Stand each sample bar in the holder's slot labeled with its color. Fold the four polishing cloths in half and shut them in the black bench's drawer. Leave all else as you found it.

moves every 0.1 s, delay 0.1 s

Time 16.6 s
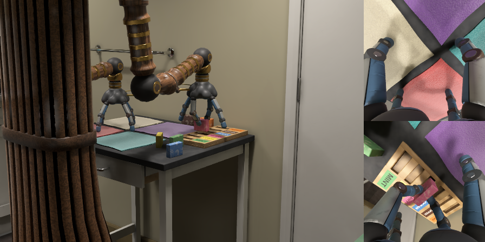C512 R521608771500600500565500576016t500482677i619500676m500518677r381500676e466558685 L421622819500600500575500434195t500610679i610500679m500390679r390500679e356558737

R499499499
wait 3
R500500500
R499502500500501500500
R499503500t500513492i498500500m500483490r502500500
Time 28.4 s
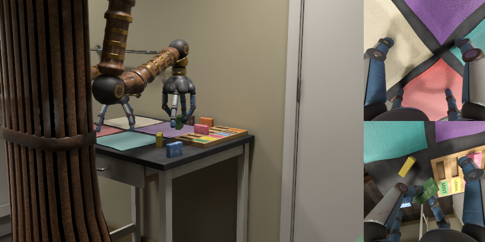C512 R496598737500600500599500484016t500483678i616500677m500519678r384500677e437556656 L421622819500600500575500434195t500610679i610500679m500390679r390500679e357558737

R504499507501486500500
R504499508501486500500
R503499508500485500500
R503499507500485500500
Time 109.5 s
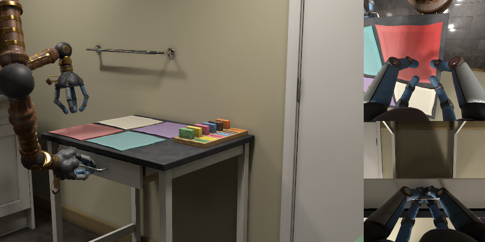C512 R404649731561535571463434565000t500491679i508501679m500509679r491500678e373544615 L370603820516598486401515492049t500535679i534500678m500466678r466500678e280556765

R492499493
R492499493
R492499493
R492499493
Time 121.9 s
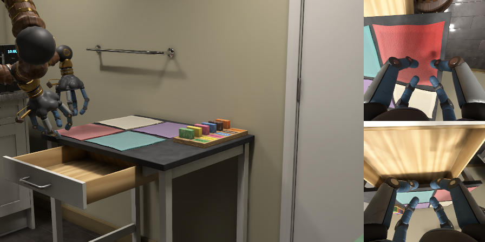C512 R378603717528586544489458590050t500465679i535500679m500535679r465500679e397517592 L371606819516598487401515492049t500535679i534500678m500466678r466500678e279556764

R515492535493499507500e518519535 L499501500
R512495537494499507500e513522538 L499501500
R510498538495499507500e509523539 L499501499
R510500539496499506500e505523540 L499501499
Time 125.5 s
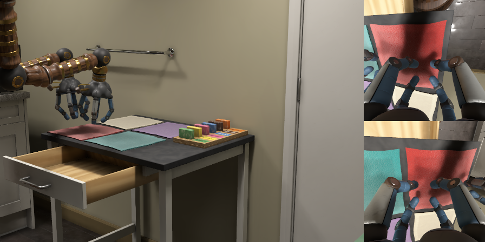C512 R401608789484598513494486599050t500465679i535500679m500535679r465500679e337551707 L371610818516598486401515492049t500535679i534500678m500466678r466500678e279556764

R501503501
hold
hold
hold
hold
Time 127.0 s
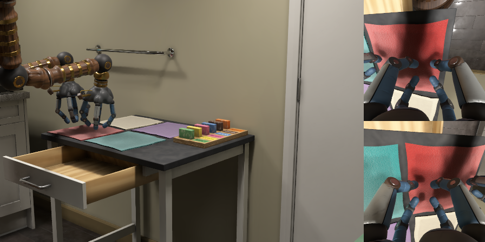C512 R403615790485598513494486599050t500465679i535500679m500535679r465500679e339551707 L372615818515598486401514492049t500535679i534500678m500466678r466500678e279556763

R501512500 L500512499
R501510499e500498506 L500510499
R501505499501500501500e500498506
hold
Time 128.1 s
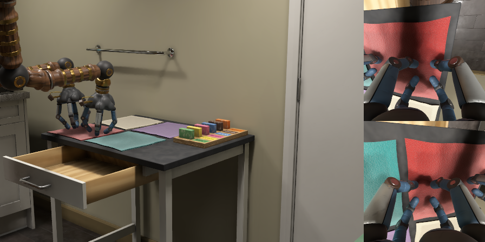C512 R403621791484598514494485599050t500465679i535500679m500535679r465500679e340551708 L372621818516598486401515492049t500535679i534500678m500466678r466500678e278556763

L500501498
Rt500500501r500501501 Lr499500501
R499500499500500500500 Lt500501500
hold
Rr501501500 L500502498
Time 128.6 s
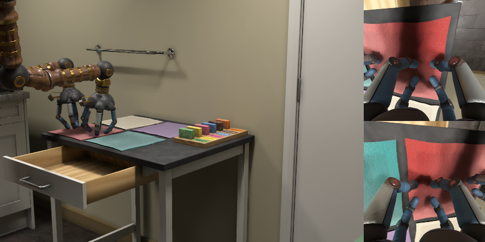C512 R403621791484598514494485599050t500465679i535500679m500535679r465500679e340551708 L372621818515598487401514492049t500534679i534500678m500466678r466500679e279556763

R499501500
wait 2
Lr499500501
R500501499t500503499i498500499m500498499r504500498 L500502499t500498499i497500499m500503499r504500499
Rt500507497i492500497m500492497r510500496 L499502499t500490496i486500494m500514494r515500494
R501501498t500513495i483500493m500483493r518500492 L499502499t500483492i476500488m500524488r525500487
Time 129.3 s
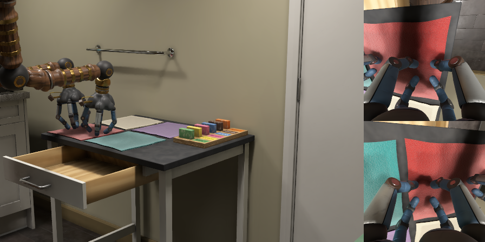C512 R403621791484598513494485599049t500466679i535500679m500534678r466500679e340551708 L372621818515598487401514492049t500535678i534500678m500466678r466500679e279556763

Rt500518491i475500487m500475487r525500487 L499502500t500481491i474500486m500526486r528500485
R501500498t500517491i476500487m500476487r523500487 L498500500t500487494i482500491m500518491r518500490
R501500498i484500492m500485492r515500492 L498499500i491500497m500509497r509500497
Rt500486509i518501512m500518512r482500512 L498499500t500512509i517499512m500484512r483499512
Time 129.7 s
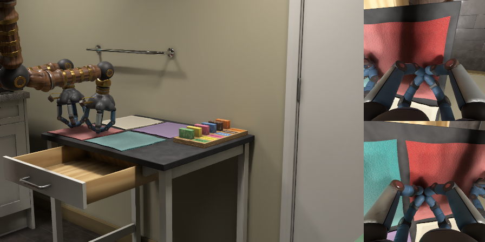C512 R404622790484598514494485599007t500485670i511499667m500511667r490500667e340551708 L371622818516598486401515492006t500515670i510501667m500489667r491501667e278556763

R501499498t500487508i516501510m500515510r484501510 L498500501t500512507i514499509m500487508r486499509
R501500498t500496503i504501503m500504503r495501503 Lt500503503i502499503m500498502r498499503
R501500498t500500502i503500503m500502503r496500503 L498500500t500502503i504499503m500496503r495499503
R501500498t500501502i501500503m500500503r499500503 L498501500i502500503m500498503r497500503
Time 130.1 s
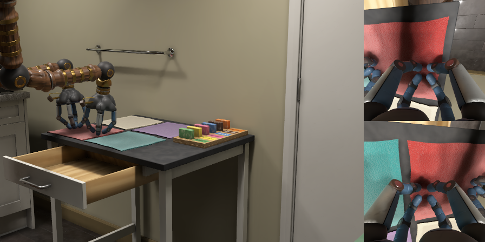C512 R404622790484598514494485599028t500476677i523500676m500523676r478500676e340551708 L371622818516598486401515492024t500522675i521500676m500479676r481500675e278556763

R500500498t500501502i501500503m500501503r498500503 L499502501t500501503i503500503m500497503
R501501498t500502502i497500501m500497501r502500502 L498502501t500497499i490500496m500509496r508500497
R501502498t500506498i489500495m500489495r509500496 L498503501t500488494i477500487m500522487r520500489
R501502498t500514492i477500487m500476487r521499488 L499503502t500483490i471500481m500529482r527501483
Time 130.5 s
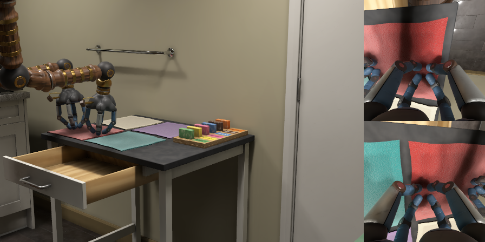C512 R405622789484598514494485599024t500479678i523500679m500522679r479501678e340551708 L370622818516598486401515492020t500519677i520500678m500479678r482499677e278556763

R501502498t500520488i470500481m500470480r530499481 L499501501i480500487m500520487r520500487
R501501498t500515491i479500486m500478485r522500486 L499500500m500517489
R499499499t500512493m500481487r518501488 L499499499t500508505i511499507m500490507r489499507
Rr518501488 Lt500505506i507499507m500493507r492499507
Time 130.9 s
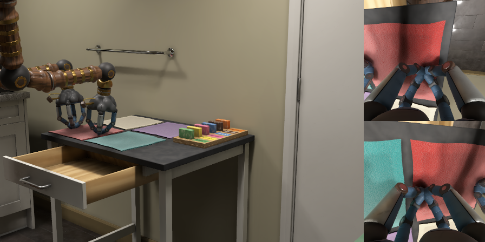C512 R405623789484598514494485599001t500488674i510499673m500509673r491499673e341551708 L370623819516598486401515492003t500513673i509501672m500490672r492501672e278556763

R499499499 Lt500504505
Rt500512492 Lt500501503m500500502r497500503
Ri481501487 Lt500496498i489500494m500512494r508500496
Lt500488493i477500486m500524486r519500488
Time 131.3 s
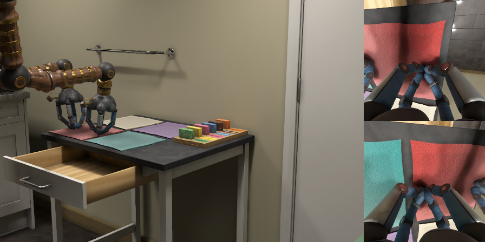C512 R405623789484598514494485599001t500488674i510499673m500509673r491500673e341551707 L370623819516598487401515492011t500514677i516500679m500483679r487500677e278556763

Rt500494505i508501506m500507506r493500506 Lt500487492i476500485m500524485r522500487
Rt500497502i503501502m500502502r497500502 Lt500491495i484499490m499516490r515499491
Rt500506496i490501494m500489493r511500494 Lt500493496i487499492m500513492r511499493
Rt500497502i504500503m500503502r495500503 Lt500495497i490499494m500510494r508499495
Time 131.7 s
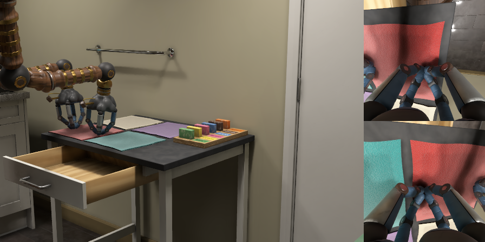C512 R405623789484598514494485599007t500486677i513500676m500513676r488500676e341551707 L370623819515598486401514492002t500512676i510501676m500490676r491501675e278556763

R500498499t500503499i495500498m500493497r505501498 L501499499t500489493i482499488m500518488r516500489
R500495499t500511494i484501490m500482489r516501490 L501496499t500485491i476499483m500524483r523500484
R500493499t500507495i488501491m500487491r512500491 L501494499t500490493i482499487m500518487r517500488
R499493499t500484502i513501501m500513501r487500501 L500493499t500513500i508499498m500492498r490500499
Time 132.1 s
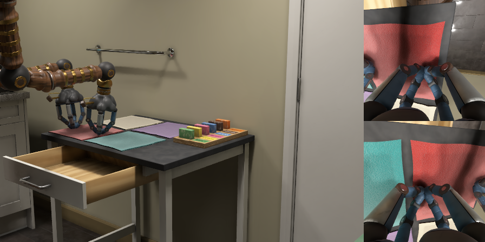C512 R405622789484598514494485599003t500488676i511499675m500510675r490500675e341551707 L370622819515598486401514492002t500512676i510501676m500490676r491500675e278556763

R498494499t500467504i532501504m500536504r463501505 L500494498t500541504i535499503m499462503r465500504
Rt500456504i539501505m500541505r458501505 Lt500544504i541499504m500454504r458499505
Rt500468501i537500503m500537503r463500503 L500498499t500532502i541500504m500461504r459499504
R499499500i523500501 L500498499
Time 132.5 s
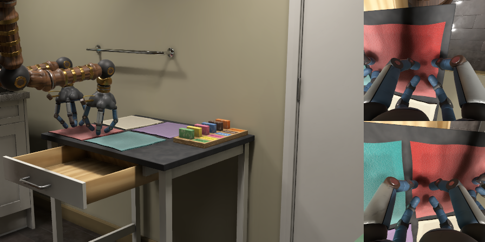C512 R405620789484598514494485599062t500456679i537500678m500538679r461500679e340551707 L370620819516598486401515492066t500547679i536500678m500461678r464500678e278556763

Rr490500500 L501499498t500506500m500492500r488500500
R498498500t500499500 L501499498t500503500i504500500
R498498501 L501498498t500501500
R498499501 L501498498
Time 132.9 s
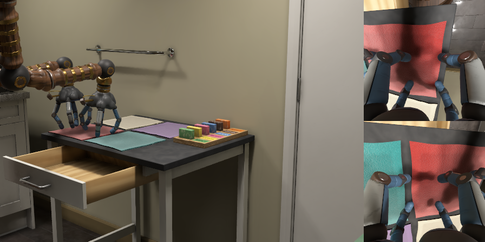C512 R405619790484598514494485599099t500440679i559500679m500559679r441500679e340551708 L371620819516598486401515492100t500560679i559500679m500441679r441500679e278556763

R498499501 L501498497t500499500
R497498501 L501498497
R497498501 L501498498
R498498500 L501498498
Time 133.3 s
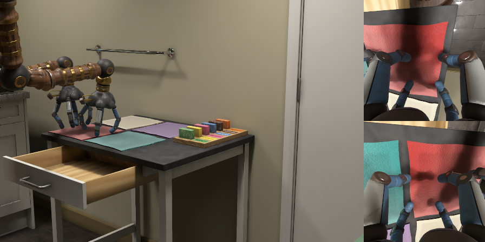C512 R404619790484598514494485599100t500440679i559500679m500559679r440500679e340551708 L371619818516598486401515492100t500560679i560500679m500440679r440500679e278556763

R498498501 L502498498
R498499501 L502498497
R498499501
R497498500 L501499497
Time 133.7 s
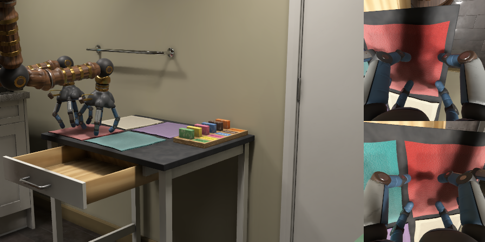C512 R403619791484598514494485599100t500440679i559500679m500559679r440500679e340551708 L372619818516598486401515492100t500560679i560500679m500440679r440500679e278556763

R497498501 L501498497
R498498501 L501498498
R498498501 L502498498
R498499500 L502498498
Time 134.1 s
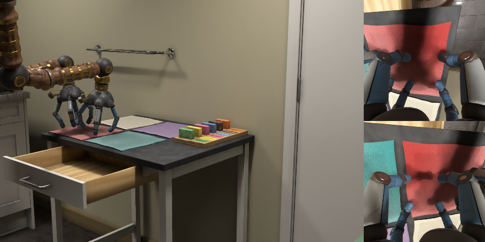C512 R402618792484598514494485599100t500440679i559500679m500559679r440500679e339551709 L372618817516598486401515492100t500560679i560500679m500440679r440500679e279556763

R497499501 L501498497
R497498501 L501498497
L501498497
R498498500 L501498498
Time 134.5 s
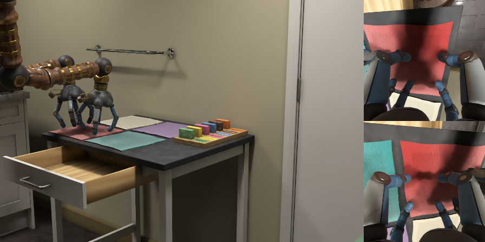C512 R401618793484598514494485599100t500440679i559500679m500559679r440500679e339551709 L373618816516598486401515492100t500560679i560500679m500440679r440500679e279556763

R497498501 L502498498
R497498501 L502498498
R498499501 L501499498
R498499501 L501499498
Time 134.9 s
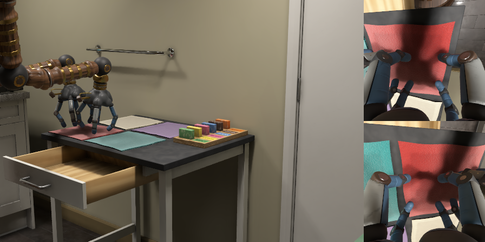C512 R400617794484598514494485599100t500440679i559500679m500559679r440500679e339550709 L374617816516598486401515492100t500560679i560500679m500440679r440500679e279556763

L501498498
R498499500 L500498498
L500499498
hold
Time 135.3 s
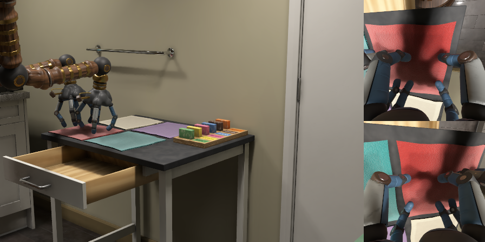C512 R400617794484598514494485599100t500440679i559500679m500559679r440500679e338550709 L375617815516598486401515492100t500560679i560500679m500440679r440500679e279556763

R499499499
L500499499
hold
R500499499
hold
R499500499 L500500499
R499502499 L500502499
R500504499 L499504499
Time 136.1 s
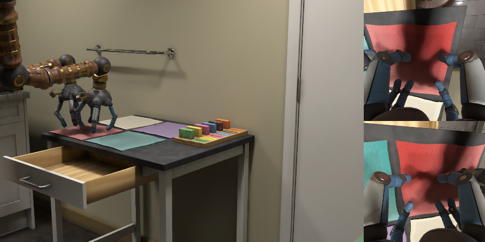C512 R400617794484598514494485599100t500440679i559500679m500559679r440500679e338550709 L375617815516598486401515492100t500560679i560500679m500440679r440500679e279556763

R500506499 L499506499
R499506499 L499506499
R499505498 L500504499
R500503499e498498505 L500502499
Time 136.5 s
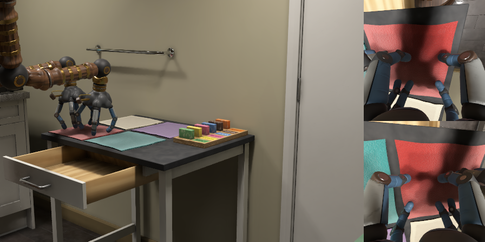C512 R400620795484598514494485599100t500440679i559500679m500559679r440500679e339550709 L375620815516598486401515492100t500560679i560500679m500440679r440500679e279556763

R500501499 L500501499
hold
hold
R500500499500500500500
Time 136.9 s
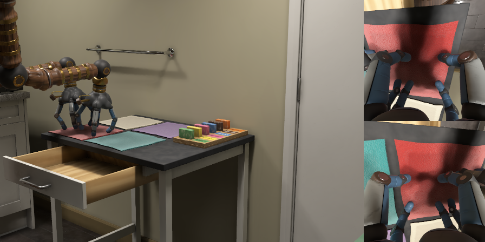C512 R400620794484598514494485599099t500440679i559500679m500559679r440500679e338550710 L375620815516598487401515492100t500560679i560500679m500440679r440500679e279556763

R499501499 L500501499
L500502499
hold
L500502498
Rr500499500
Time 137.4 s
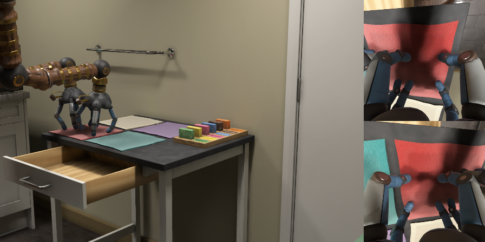C512 R400620794485598513494486599099t500440679i559500679m500559679r440500679e338550710 L375620815515598487401514492100t500560679i560500679m500440679r440500679e280556763

R500501499
Lr500500501
hold
L500503499
R499502499
L500502499
R500501499t500502500i498500500m500498500r502499500 Lt500497500i498500500m500502500r501500500
Rt500505499i492500499m500492498r507499499 L499502499t500494499i492500499m500508499r508500499
R501501498t500511498i484500497m500483496r516500497 Lt500488497i483500496m500517496r517500496
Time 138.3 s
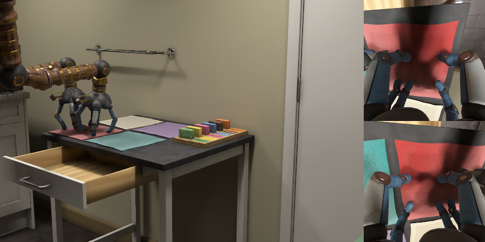C512 R400620794485598513494486599099t500441679i559500679m500559679r440500679e338550710 L375621815515598487401514492100t500560679i559500679m500441679r441500679e280556763

Rt500519495i474500492m500473492r528500492 L499503499t500480495i473500492m500527492r528500492
R500501498t500523494i471500490m500471490r531500490 L499502500t500479494i473500491m500528491r530500491
R500501498t500515497i482500495m500483495r518500495 L498500500t500487497i485500496m500515496r516500496
R501500498t500488505i519500507m500519507r482500507 L498500500t500512505i519500507m500481507r482500507
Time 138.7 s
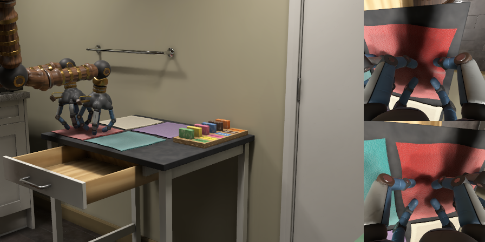C512 R400621794484598513494486599053t500460674i533500672m500532672r466500672e338550709 L374622815515598487401514492054t500540674i533500672m500467672r466500672e279556763

R501500498i525500509 Lt500516506
R501500498t500491504i516500506m500516506r485500506 L499500500t500509504i515500506m500485506r485500506
R501500497t500495502i505500502m500506502r494500502 L497501500t500508502i505500501m500495501r492500502
R502502497t500497501m500501500r497500501 L497503501t500504502i499500500m500501500r496501501
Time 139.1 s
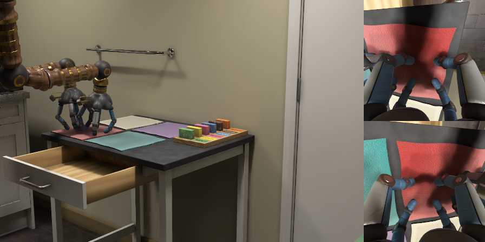C512 R400621794484598514494485599074t500454678i549500679m500548678r455500677e339550709 L374621815516598487401515492074t500545677i549500679m500451679r455500678e279556763

Rt500501500i494500499m500495499r503499500 Lt500500501i495500499m500505499r502501500
R502502497t500505499i489500497m500489497r508499498 L497503501t500496499i489500497m500511497r508501498
R502503497t500510497i482500494m500482495r515499496 L497503501t500489497i481500494m500520494r517502495
Rt500515495i477500491m500477492r522499492 L498503501t500483494i474500490m500526489r526502490
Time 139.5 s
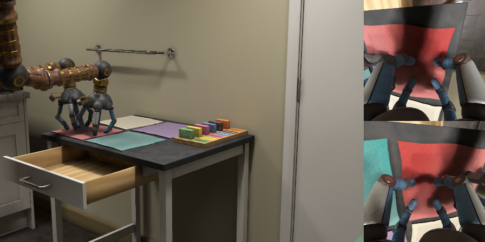C512 R401621793484598514494485599068t500457677i544500678m500544678r458501677e339550709 L374621816515598486401514492067t500543677i544500678m500456678r458498677e279556763

R501501498t500514495i482500493m500482493r519499493 L499501501t500484495i479500492m500521491r522501491
R501501498t500508498i491500497m500491497r509500497 L499500500t500491498i490500497m500510497r511500497
R501501498t500488506i517500508m500517508r482500508 L499501499t500514507i520500509m500480510r479500510
R500502498t500488507i518500509m500518509r481500509 L499501499t500514507i520500510m500479510r478500510
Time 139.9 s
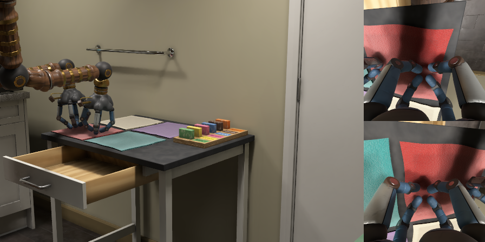C512 R401622793484598513494485599030t500472672i522500670m500522670r479500670e339551709 L373622817515598486401514492025t500526672i519500669m500481668r483500668e279556763

R500502498t500490505 L498502500t500513506m500484507r483500507
R501504497t500492504i504500502m500503502r493500504 L497504500t500509504i504500502m500497502r493500503
R502504496t500497502i494500499m500494499r500500501 L497505500t500504503i496500499m500505499r500500502
Rt500502500i487500495m500487495r506500498 L496505501t500500501i489500496m500512496r506501499
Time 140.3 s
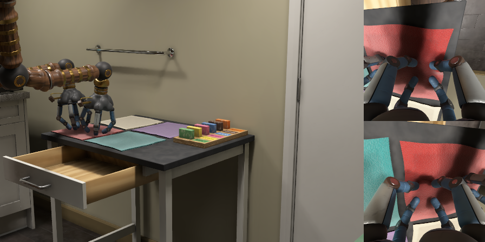C512 R402622793484598514494485599052t500468676i539500679m500539679r468500676e339550709 L373622817516598487401515492050t500531675i539500679m500461679r468499676e279556763

R502504496t500508497i479500491m500479491r515499494 L496504501t500494498i480500491m500520491r515501494
R502503497t500512495i476500489m500476489r522498490 L497504500t500488495i474500488m500526488r523502489
R502502498t500512494i481500490m500481490r520499490 L498503501t500488495i480500490m500520490r520502490
R501501499t500510496i488500494m500488494r513500494 Lt500490496i488500494m500512494r513501494
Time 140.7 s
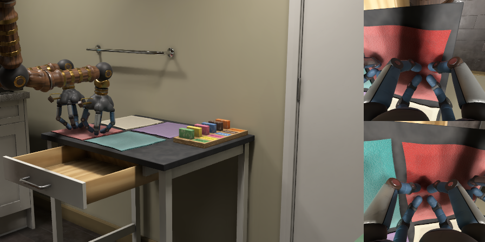C512 R402623792484598513494486599023t500476673i519500671m500519671r482500671e340551709 L372623817515598486401514492023t500525673i519500670m500482670r482499671e278556763

R501500498t500505500i496500500m500496500r504500500 L499500500t500495499i496500500m500505499r505500499
R500500497t500503500 L498500500t500498501i498499502m500502501r502500501
R500501497t500503500m500496500r504499500 L498502500
Rt500500501i501501502m499499501r500499501 L499503500t500500502i501499502m499500502r500500502
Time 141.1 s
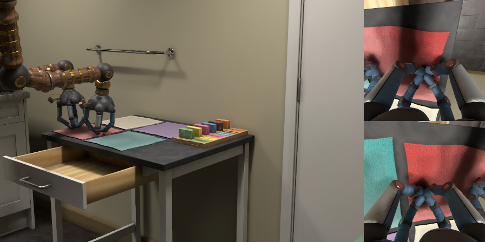C512 R403624792484598514494485599009t500483672i511499668m501512669r489501669e340551708 L372624818516598486401515492009t500517671i511501669m501488669r490500668e278556763

Rt500497503i505501504m499503503r496499503 Lt500503503i505499504m499497503r496501504
Rt500495504i507501506m499505504r494499505 Lt500505504i507499505m499495504r493501505
Rt500494504i508501505m499506504r492499505 Lt500506505i508499505m499494504r492501506
Rt500494504i507500504m500506503r492499505 Lt500507505i507500504m500494504r491501506
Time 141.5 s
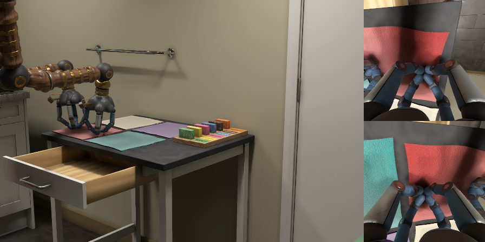C512 R403623791484598514494485599012t500483673i515500672m500515673r487501671e340551708 L371624818516598486401515492012t500517672i515500673m500485673r489499671e278556763

Rt500494504i505500503m500505503r493499504
Rt500493504i504500502m500504502r493499504 Li503500502m500497502r493501504
Rt500493504m500503502r493499504 Lt500507504i503500501
R500503498t500497502i495500498m500495498r500499501 L499504500t500503502i496500498m500504498r499501501
Rt500503499i486500493m500486493r508499496 L499503500t500498500i488500494m500512494r506501497
